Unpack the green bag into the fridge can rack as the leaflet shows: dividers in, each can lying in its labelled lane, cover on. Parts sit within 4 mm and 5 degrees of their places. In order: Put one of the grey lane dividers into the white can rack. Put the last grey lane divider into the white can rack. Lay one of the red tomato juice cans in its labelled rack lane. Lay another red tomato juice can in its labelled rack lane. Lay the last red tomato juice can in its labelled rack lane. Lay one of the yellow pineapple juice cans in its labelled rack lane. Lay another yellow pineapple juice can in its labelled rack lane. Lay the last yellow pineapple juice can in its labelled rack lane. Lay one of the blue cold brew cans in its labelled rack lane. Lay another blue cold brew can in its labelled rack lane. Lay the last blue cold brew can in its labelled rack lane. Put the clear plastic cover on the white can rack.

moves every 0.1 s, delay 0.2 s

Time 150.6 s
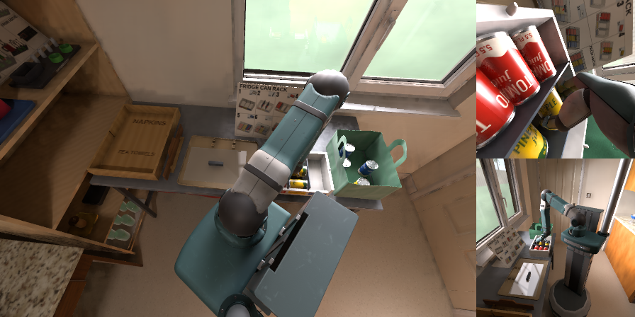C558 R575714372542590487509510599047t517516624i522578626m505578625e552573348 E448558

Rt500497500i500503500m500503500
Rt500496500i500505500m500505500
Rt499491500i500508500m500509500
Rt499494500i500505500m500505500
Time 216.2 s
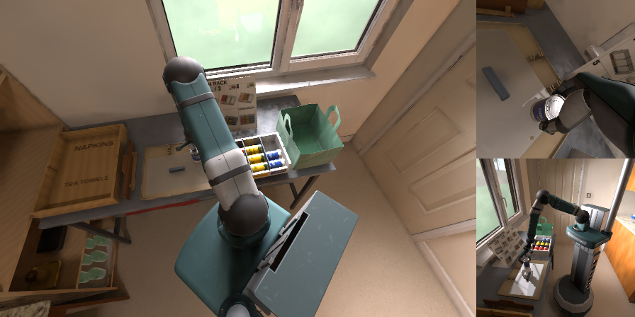C558 R442709396512598482452522585059t515509624i522582626m504583626e468569354 E448558

R501500500502506504500t500494500i499506500m500506500
R503501499505512509500t500495500
R505501498506518513500
R506502498507521516500i500501500
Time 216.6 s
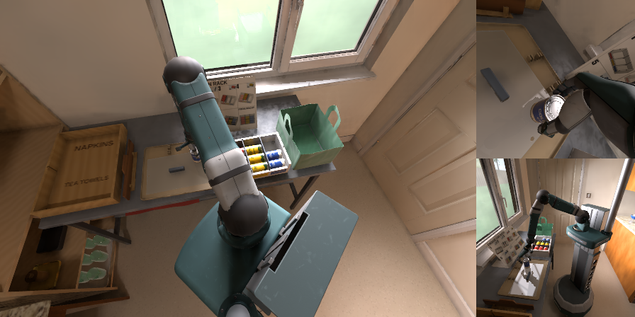C558 R442709396509598483455519587071t515504624i522590626m504590626e468569354 E448558

R505503498507522518500
R505504497507521520500
R505505497507520520500
R505505498507519521500
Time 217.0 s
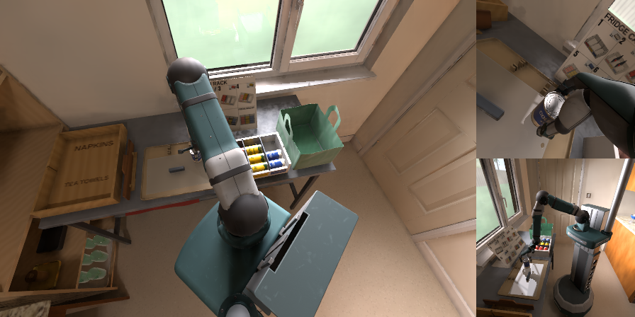C558 R443709395482598493479503598076t515501624i521592626m504592626e469571356 E448558

R504507498506518523500
R504508497506517523500t500505500i500496500m500495500
R503509497506516524500
R503509498506515525500t500505500i500496500
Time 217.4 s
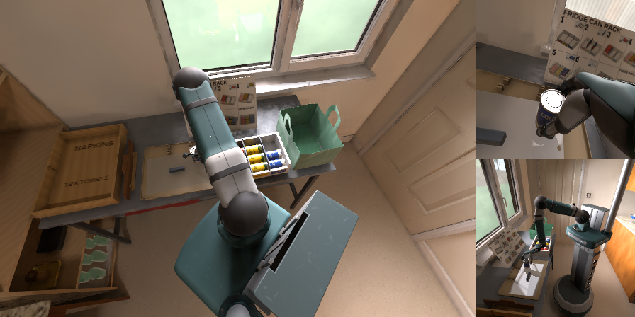C558 R444711395453588511509492599076t515501624i521592626m504592626e469581360 E448558

R502510499505513526500t500504500
R502511498505511526500t501512500i500493500m500496499
R502511498504509523500t500510500i500491500m500489500
R502509499503507519500t500511500i500489500m500488500
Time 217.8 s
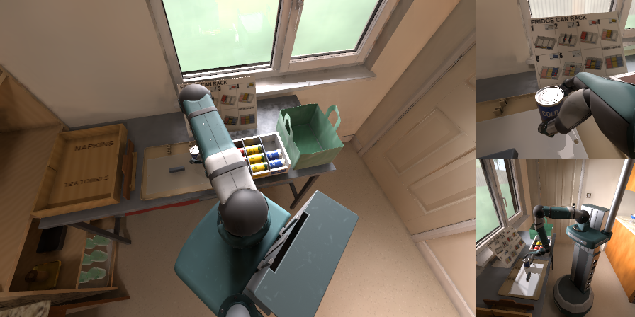C558 R444714395429564529533494594066t515506624i521588626m504587626e468597364 E448558

R501505500502504511500t500499500m500492500
R500502500501501504500t501514498i500492499m500498499
R500501500t502530493i499485497m500494498
Rt503540488i499479495m500491497
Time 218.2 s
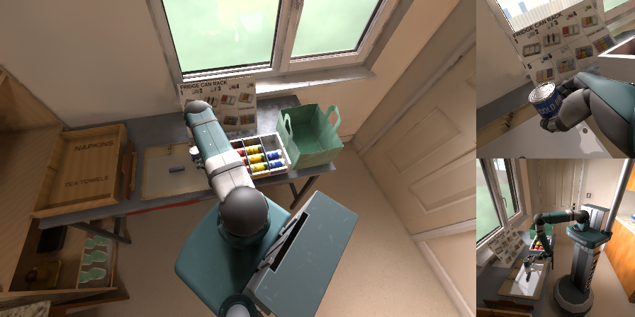C558 R444716395418541540543500590050t516514625i521579626m504579626e468611364 E448558

R501498500t502537489
R501490500t502539488i499474494m500485497
R503479501500500498500
R514469502498500489500t504538487
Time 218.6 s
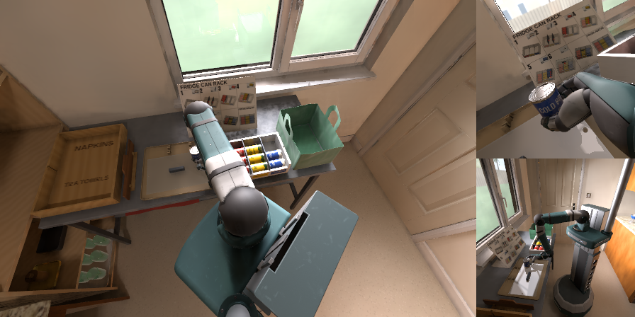C558 R444716395418541540544500590047t516518624i521579625m504580625e468611364 E448558

R527462504496500480500i500474494
R537460504494499475500
R541461505493498473500
R543463505492496473500
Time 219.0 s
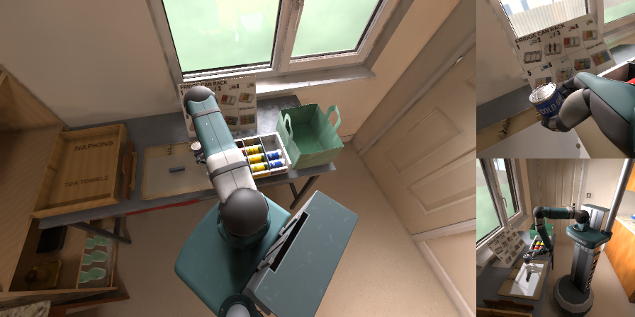C558 R451705396425554539543496590047t515517624i520579625m503580625e473594365 E448558

R545466506490495473500t504537488i500476494m501486496
R548471506489494474500t504536489
R551475507489492475500
R553481508489491476500t503535489i499477495m500487497
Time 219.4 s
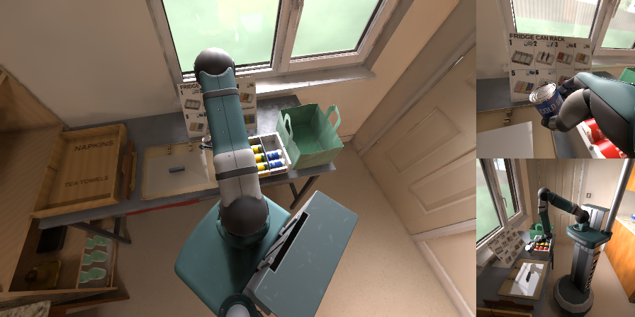C558 R470691398451582528536490593047t515517624i521579625m504580625e487564358 E448558

R555486509489490477500t503535490
R556489509489489479500t503534490i499478495
R557490509488488480500
R557492508488487482500
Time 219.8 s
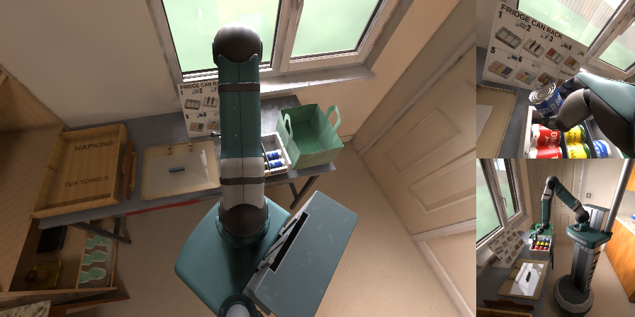C558 R492683400480598509521495598047t515517624i521579625m504579625e501548348 E448558

R557494508489486483500
R557501508489484484500
R556508508488482485500
R553516507488481486500
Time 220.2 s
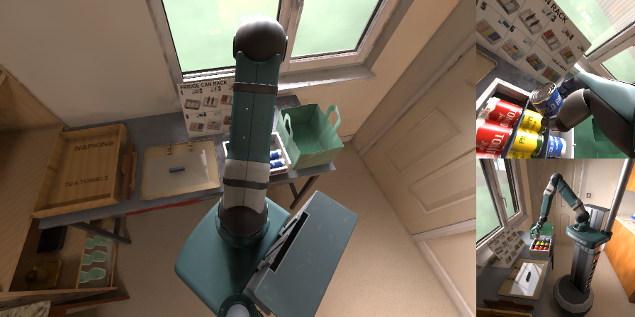C558 R516680404507599492502508600047t516517624i521579625m504579625e511545344 E448558

R547521506490481488500
R532525503493486492500
R518524501496493496500
R507514500499497498500
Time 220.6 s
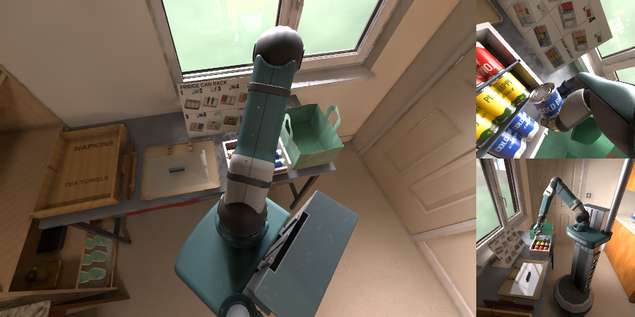C558 R539686406530593481479526594047t516517624i521579625m504579625e521552349 E448558

R502504500
R500500499
hold
R500500500
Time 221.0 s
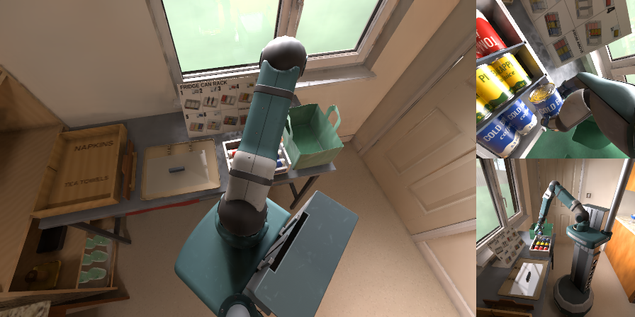C558 R544693407535591480473530591047t516517624i521579625m504579625e524557353 E448558

R500503499502500499500
R499507497504500499500
R499510497503501499500
R500510499
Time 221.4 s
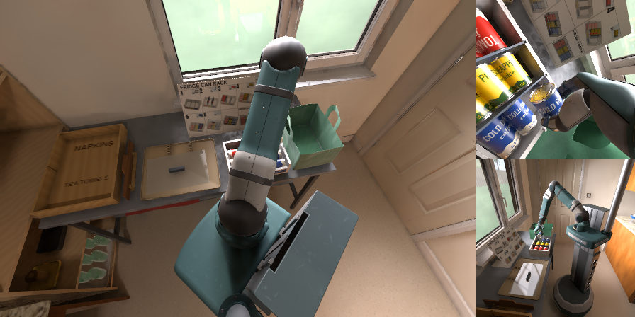C558 R544694407536591481473529592047t516517624i521579625m504579625e524558353 E448558

R502508501
R503508501
R502509500502500499500
R500511499504500499500
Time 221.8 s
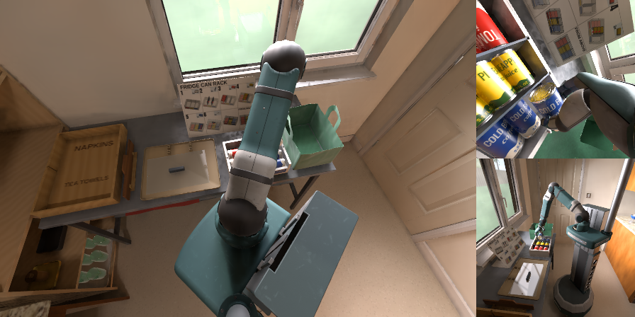C558 R544698406536592484474527593047t516517624i521579625m504579625e525560355 E448558

R499507499
hold
hold
R498510498511500497500
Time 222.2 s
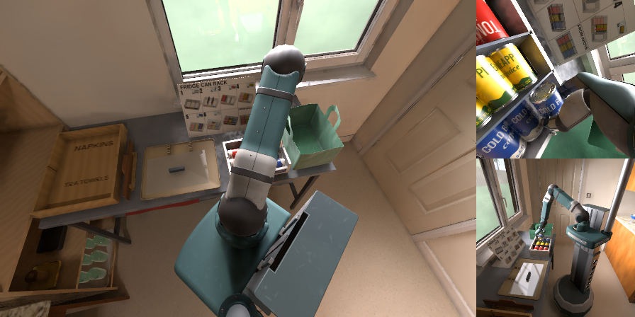C558 R545702406537592487475524594047t516517624i521579625m504579625e526564356 E448558

R496519496521501494500t501526494i500483497m501491498
R497515496516501495500t500509499i500494500m500497500
R499505498507500498500t500499500i500501500m500501500
Rt500497500i500503500m499503500
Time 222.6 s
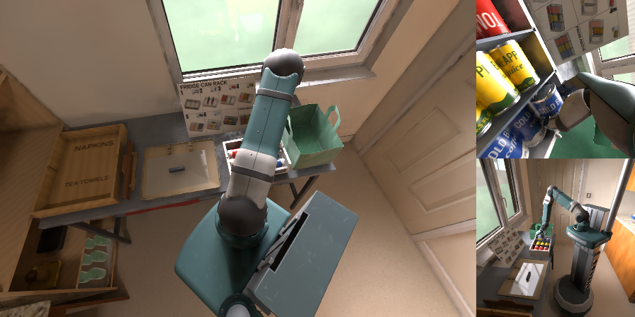C558 R544706406541591500476511597047t516517624i521579625m504579625e526568359 E448558

R499499499500500500500t500496500i500505500m500505500
Rt500490500i500508500m500508500
Rt500493500i500507500
Rt499497500i500505500m500502500
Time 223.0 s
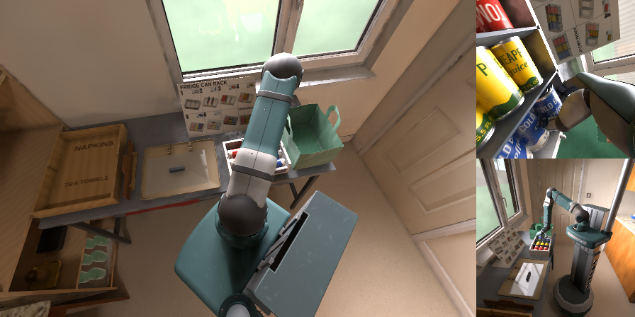C558 R544707406543590506476505597054t516514625i521583626m503583626e527570360 E448558

R500498500i500498500m500497500
R500491500i500495500
R499482500t500505500i500496500m501495500
R495473499500500501500t500504500i500490500m501495500
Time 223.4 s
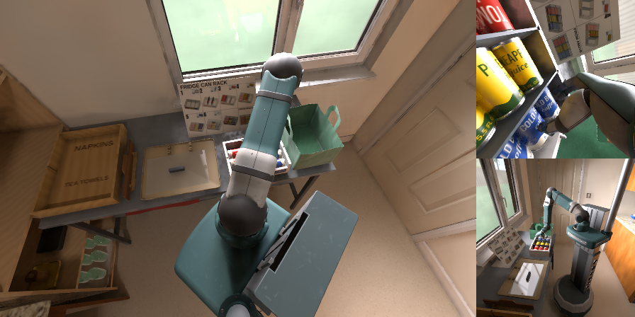C558 R544707406542590505476505597066t515508625i521590626m504587626e527570360 E448558

R489467498500500502500t500504500i500496500m500495500
R474470494499501506500t500504500i500496500m500495500
R460478491499502509500i500497500
R452483490499502510500t500503500
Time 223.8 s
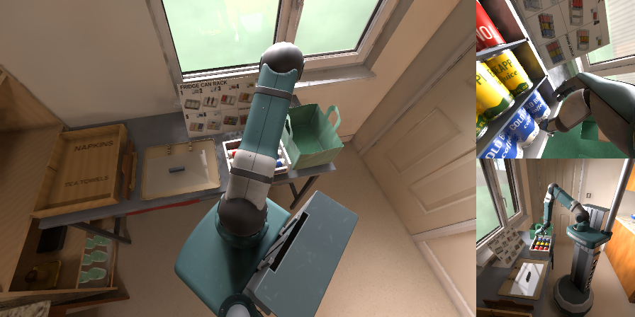C558 R541696405541591506476505597054t515512625i521580626m504581626e524560355 E448558

R449486489498501510500t500503499m500498499
R448489489498501510500t501512499i500492499m500495499
R447492489498501510500t500501500i500499500m500499500
R446496489498500510500i500501500m500501500
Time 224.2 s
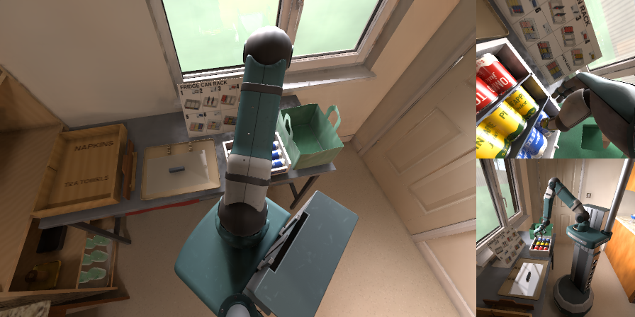C558 R522688401529596503478504597048t515515624i521578626m504578625e514550349 E448558

R445500489498500509500
R445503489498499509500
R445505489499499509500
R445506488499499509500
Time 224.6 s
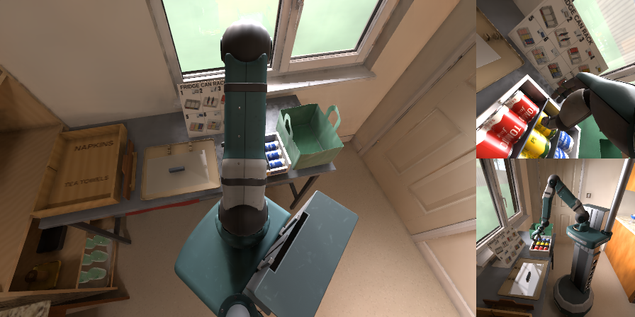C558 R500686395515599500478503597045t515517624i521577626m504577625e502547347 E448558

R445505488498499509500
R445504489498499509500
R444505489499499510500
R444506488499499510500
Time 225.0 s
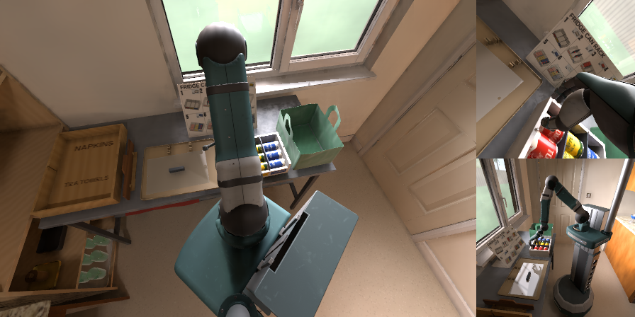C558 R477688390502600497476503597046t515517624i521577626m504577625e490549347 E448558

R445507487499500510500
R446510487498500510500
R447514488498500511500
R448518488499501511500
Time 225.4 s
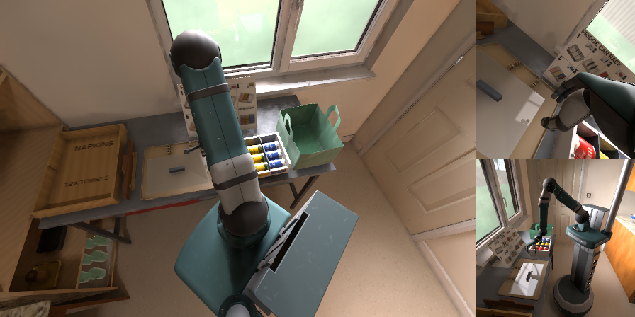C558 R454691385488599495475502597046t515517624i521577626m504577625e477552346 E448558

R450520488499501511500
R453523488498501511500
R457527489498502510500
R471528493499501508500
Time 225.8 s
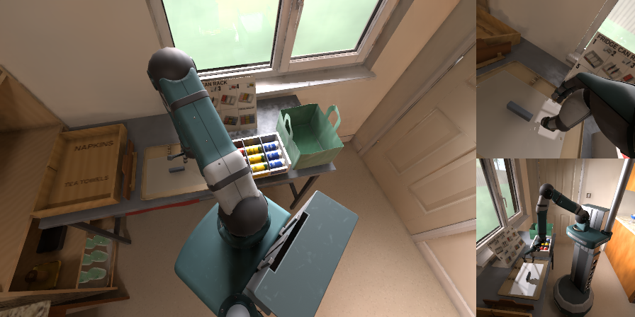C558 R432698380474596493475501597046t515517624i521577626m504577625e463561346 E448558

R486525496
R495515498500500502500
hold
R500500500
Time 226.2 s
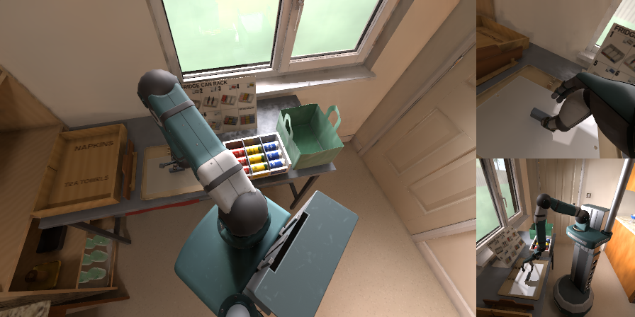C558 R419709376464593491477500597046t515517624i521577626m504577625e454574347 E448558

hold
R501502501t500505500i500495500m500496500
R500509501
R500516501t500505500i500494500m500496500
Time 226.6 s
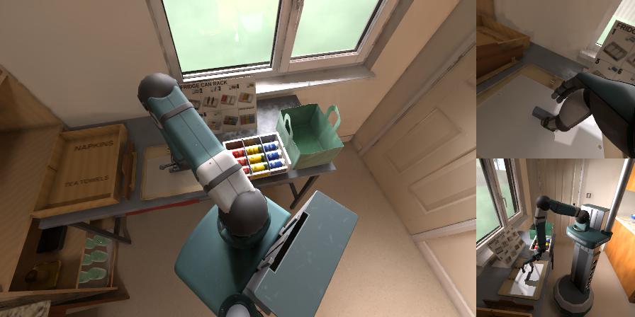C558 R418710376463592491477500597046t515517624i521577626m504577625e453575347 E448558

R500520501t500504500i500496500m500496500
R501520501t500501500i500499500m500500501
R501518501t500507499i500495499m500498500
R501516500t500502500i500499500m500497500
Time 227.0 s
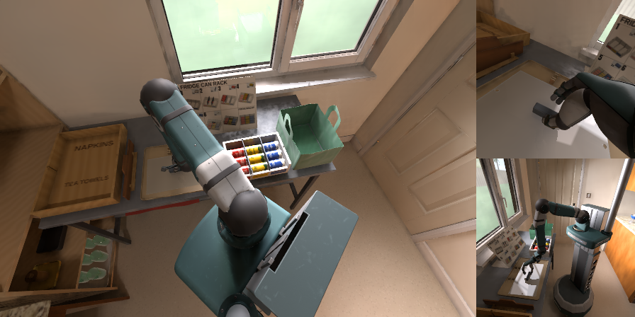C558 R418716376463593491477500597035t515522624i521571626m504573625e452581349 E448558

R500510500t500508499i500494499m500497499
Rt500499500i500501500m500498500
Rt500498500
Rt500503501i500496501m500495501
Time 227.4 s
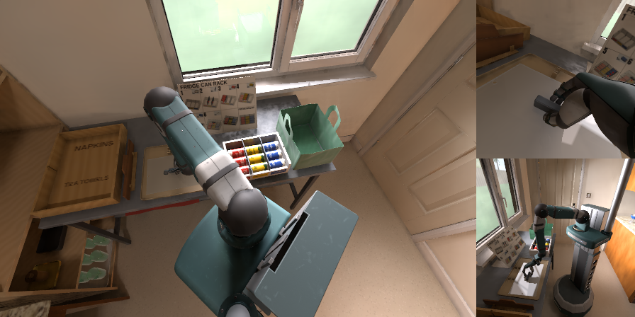C558 R418723377463593491477500597028t515526624i521568625m504570625e450587350 E448558

R500501500t500510500i500489500m500489500
Rm500489500
Rt500507498i500496498m500497499
Rt501515495i499492497m500499499
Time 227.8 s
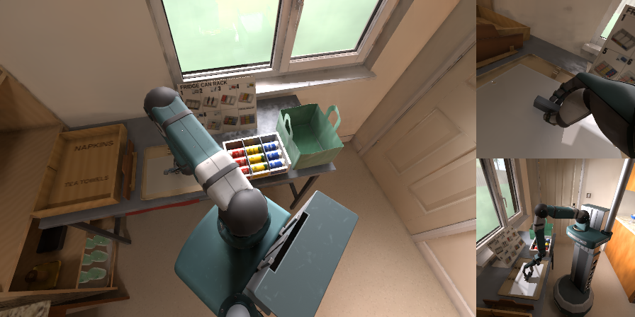C558 R418723377463593492477499597020t515530625i521564626m504565625e450587350 E448558

Rt502524490i499487494m500496497
Rt502524490i499485494m500494497
Rt502521492i499486495m500494498
Rt502517494i499488496m500495499
hold
R500501500t501516495i500489496m500496499
